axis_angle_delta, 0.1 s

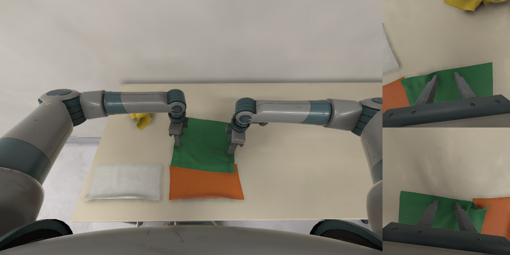R 488 -188 817, 0 0 -100, -99 15 0, 52. L 530 57 816, 0 1 -100, 99 -16 0, 52. Base. Head 0 55. Camera 128 -1 1490, 57 0 -82, 0 -100 0

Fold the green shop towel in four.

right position: 0.0 0.0 -0.1; rotation: 0.21 -0.96 0.17 0.1
left position: 0.0 0.0 -0.1; rotation: -0.42 -0.79 0.44 0.1
base: 0.0 0.0 0.0
